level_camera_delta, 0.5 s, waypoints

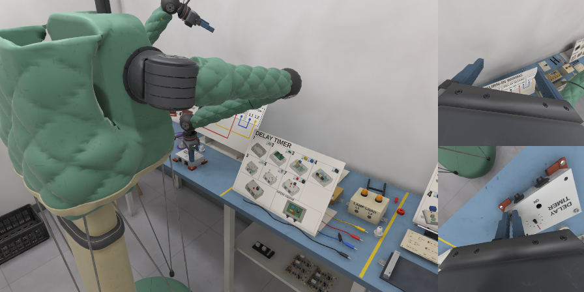R -149 786 1267, 1 100 1, -40 -1 91, 8. L -51 184 1527, 83 51 25, 23 9 -97, 110. Base. Camera 840, 0 49 87, 100 1 0

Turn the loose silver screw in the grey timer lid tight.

R498501498500630502492 L500500500500500500500 B500500500
